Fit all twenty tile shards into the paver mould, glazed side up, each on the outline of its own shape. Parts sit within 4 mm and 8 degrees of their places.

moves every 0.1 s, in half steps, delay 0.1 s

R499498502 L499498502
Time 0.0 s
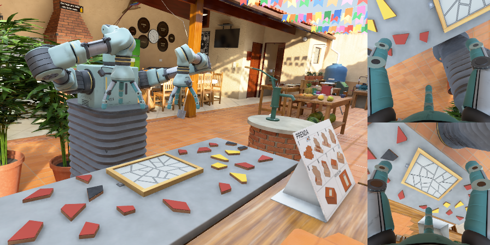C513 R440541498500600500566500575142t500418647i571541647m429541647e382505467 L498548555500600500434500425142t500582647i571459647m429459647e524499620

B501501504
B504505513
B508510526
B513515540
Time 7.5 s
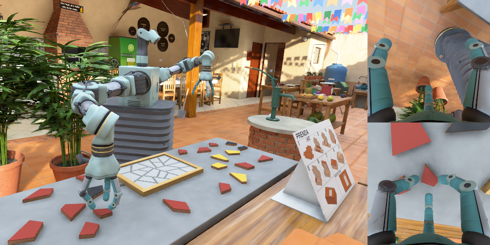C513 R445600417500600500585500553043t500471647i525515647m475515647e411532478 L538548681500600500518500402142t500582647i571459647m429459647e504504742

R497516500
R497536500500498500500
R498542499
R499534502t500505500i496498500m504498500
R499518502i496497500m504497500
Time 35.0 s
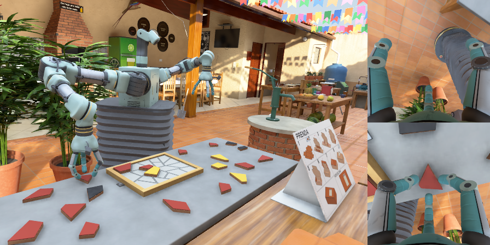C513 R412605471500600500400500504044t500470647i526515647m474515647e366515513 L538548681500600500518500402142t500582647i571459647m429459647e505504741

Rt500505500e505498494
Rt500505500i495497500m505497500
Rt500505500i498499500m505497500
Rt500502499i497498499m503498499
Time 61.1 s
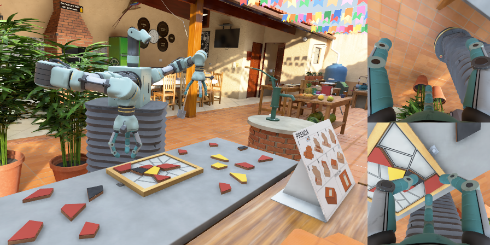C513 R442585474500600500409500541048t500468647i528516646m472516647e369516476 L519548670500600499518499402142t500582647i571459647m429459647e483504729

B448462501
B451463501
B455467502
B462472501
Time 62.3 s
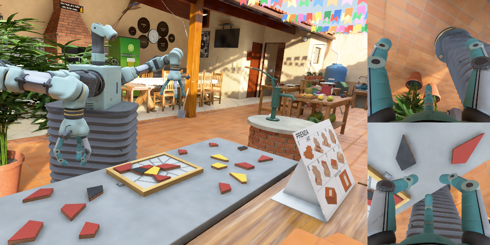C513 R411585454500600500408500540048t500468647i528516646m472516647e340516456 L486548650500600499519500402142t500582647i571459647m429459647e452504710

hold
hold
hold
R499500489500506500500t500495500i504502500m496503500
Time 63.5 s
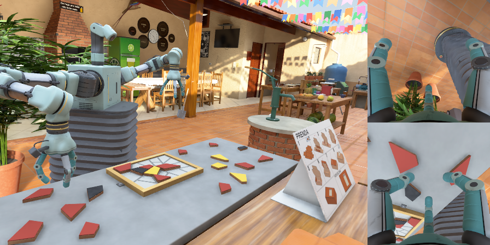C513 R408592425500600501437499577063t500460647i534520646m466520647e345521453 L485548650500600500519500402142t500582647i571459647m429459647e452504710

R489530358497572500500
R489528366499566502500
R492522379497560500500e573528469
R492518407497546500500
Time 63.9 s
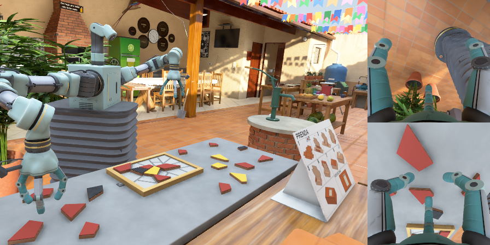C513 R406597403500600501471499596063t500460647i534520646m466520647e356524447 L485548650500600500519500402142t500582647i571459647m429459647e452504710

R494512435497532500500
R495506465497518500500
hold
hold
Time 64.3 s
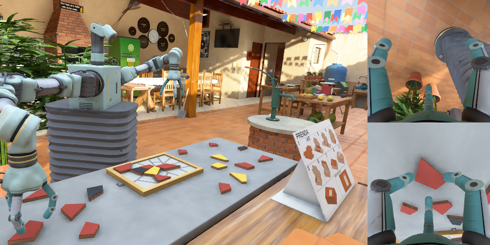C513 R405600392500600500489500599063t500460647i534520646m466520647e362527445 L485548650500600500519500402142t500582647i571459647m429459647e451504710

hold
R499498502500500500500
hold
hold
hold
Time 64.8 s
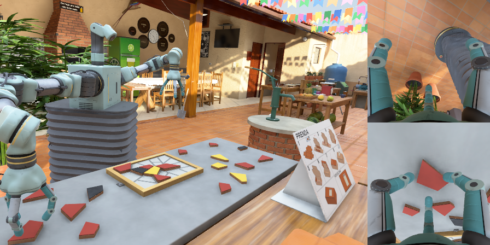C513 R405600391500600500490500599063t500460647i534520646m466520647e362527445 L485548650500600500519500402142t500582647i571459647m429459647e452504710

R496516502
R495534503
R495542503
R496534502t500504500i497498500m504498500
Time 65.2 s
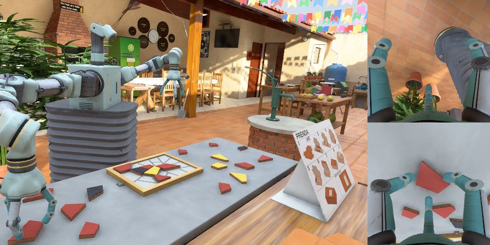C513 R405604391500600500489500599063t500460647i534520646m466520647e362528445 L485548650500600500519500402142t500582647i571459647m429459647e452504710

R499520502t500505500i496498500m505497500
Rt500505500
Rt500505500i496498500m505497500
Rt500505500i496498500m505497500
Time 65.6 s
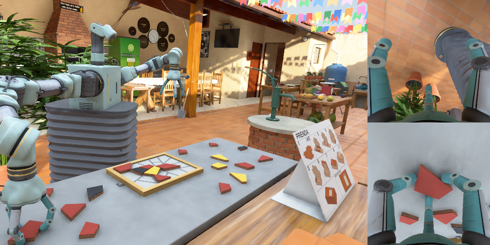C513 R405607391500600500490500599053t500466647i530518646m471517647e363528445 L485548650500600500519500402142t500582647i571459647m429459647e452504710

Rt500501500m502499500
Rt500503499i496498499m504498498
Rt500505498i493496498m508496497
R497494503
R497482503
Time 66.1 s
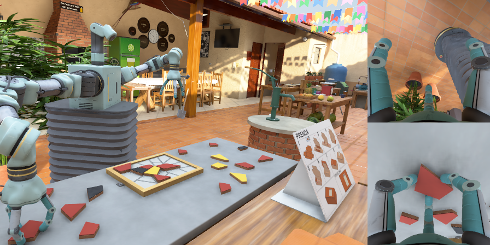C513 R405607391500600500489500599050t500467646i530517646m472516646e363528445 L485548650500600500519500402142t500582647i571459647m429459647e452504710

R499466504501498498500
R506454515501496498500
R517448533501490498500
R534444565503482500500e479484506 L497498503
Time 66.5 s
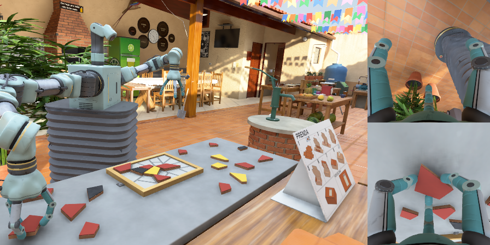C513 R406602393500600501487499599050t500467646i530517646m472516646e361527445 L485548650500600500519500402142t500582647i571459647m429459647e451504710

R555446596504472501500e477484509
R571458621504466501500e485490506
R577472635507462501500e500496500
R581486643507460501500
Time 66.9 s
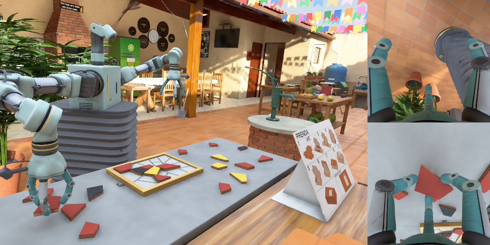C513 R416595410499600503471497596050t500467646i530517646m472516646e358524447 L485548650500600500519500402142t500582647i571459647m429459647e451504710

R583492645508458499500
R583496647508458499500
R583496645508458499500
R581498646508458499500
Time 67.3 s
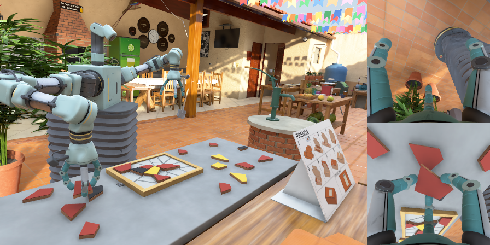C513 R430594433498600506449494586050t500467646i530517646m472516646e363525445 L485548650500600500519500402142t500582647i571459647m429459647e452504710

R583498645508460496500
R583498645508460496500
R581498643508460496500
R576500637508462496500
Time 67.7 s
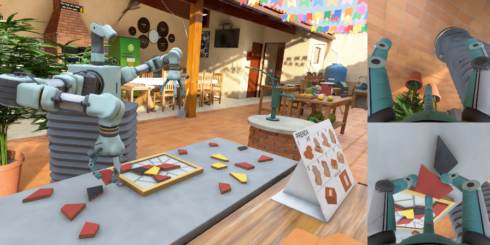C513 R444595457498599510431491572050t500467646i530517646m472516646e376527442 L485548650500600500519500402142t500582647i571459647m429459647e452504710

R569504623508466496500
R553506596507472498500
R536506566504480498500
R519504537
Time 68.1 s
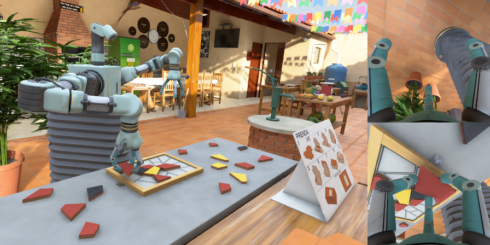C513 R454596474497599513420489559050t500467646i530517646m472516646e390530441 L485548650500600500519500402142t500582647i571459647m429459647e451504710

hold
hold
hold
hold
R499504502504502498500t500504499m506498498
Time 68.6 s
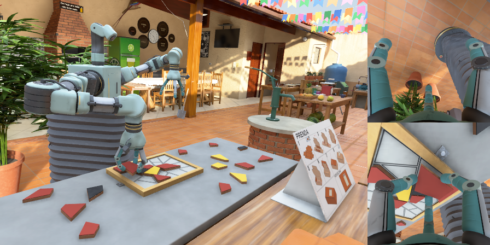C513 R455596476497599513419490557050t500467646i530517646m472516646e392530441 L485548650500600500519500402142t500582647i571459647m429459647e451504710

R502514501505502497500t500503499i494497498m505498499
R500522500i495497498
R500526500
R499520502t500503500i495498499
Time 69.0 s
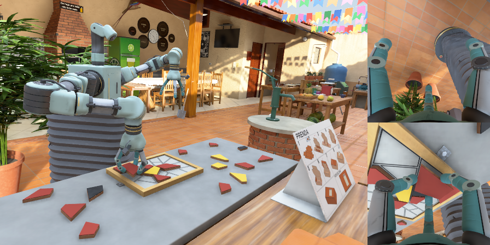C513 R456599476498599516419489557051t500467646i530517646m472517647e392530441 L485548650500600500519500402142t500582647i571459647m429459647e451504710

R499514502t500502500i496498499m503499499
R499508502t500501500i499499500m501500500
Rt500499500i501500500m499500500
Rt500498500i502501500m498501500
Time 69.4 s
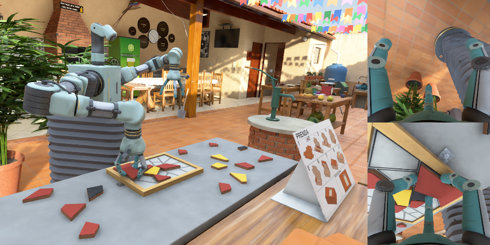C513 R456602476498599516419489558052t500467647i530517646m471517647e392531441 L485548650500600500519500402142t500582647i571459647m429459647e451504710

Rt500496500i503502500m497502500
R497498500
Ri503502500
hold
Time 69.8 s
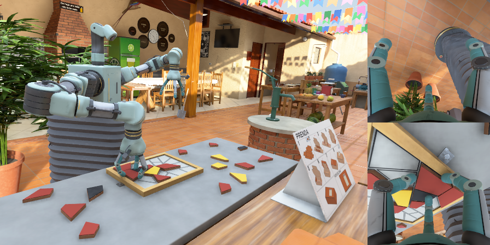C513 R456602476498599516419489558058t500463647i532519646m468518647e392531441 L485548650500600500519500402142t500582647i571459647m429459647e451504710

R497496500i503501501
R499484502
R498472499500498500500
R496462489500488497500i499500500m499501500
R492460470499474494500t500503500i496498500m502499500
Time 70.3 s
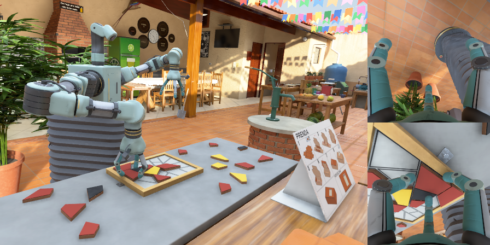C513 R456600475498599516419489557060t500463647i535519647m468519647e391530441 L485548650500600500519500402142t500582647i571459647m429459647e451504710

R487470434498444490500t500503499i495498499m504497499
R481482401495418488500t500502500i497498500m502498500
R476492379493398486500t500503499i496498499m504498499
R474496369493390486500t500500501i499500500m499500500
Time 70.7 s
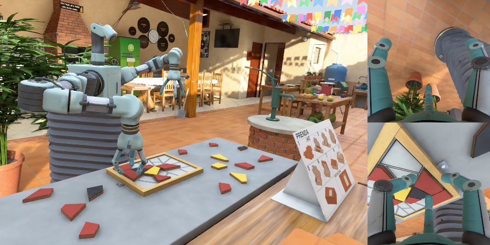C513 R454596464499599514404495529054t500465646i531518646m470517646e385528441 L485548650500600500519500402142t500582647i571459647m429459647e451504710

R474498366495386488500e470498501 Le501498498
R474498366495384488500
R475498365493382489500
R474498363492382488500
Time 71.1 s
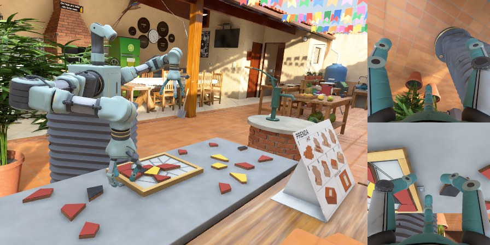C513 R450596442499599510406502467053t500465647i529517646m470517646e380528442 L485548650500600500519500402142t500582647i571459647m429459647e451504710

R474498363492380491500
R474500363491380492500
R474502366492382494500
R474506372491386495500
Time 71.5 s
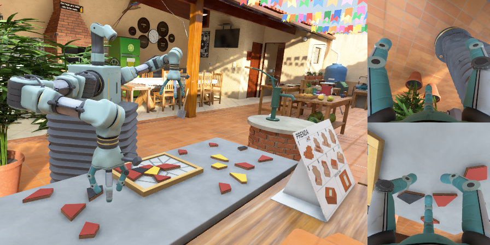C513 R446596420499600505446504416053t500465647i530518646m470517646e381527442 L485548650500600500519500402142t500582647i571459647m429459647e451504710

R477510381493396496500
R480514408493416496500
R486516436494442498500
R491512467496466499500
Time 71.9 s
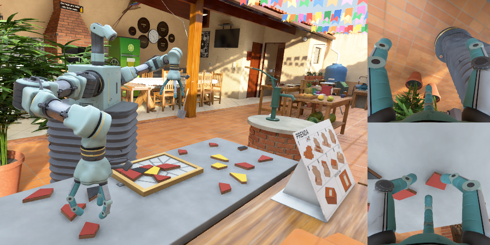C513 R442598401499600501497501400053t500465647i530518646m470517646e386529441 L485548650500600500519500402142t500582647i571459647m429459647e451504710

hold
hold
hold
R499496502
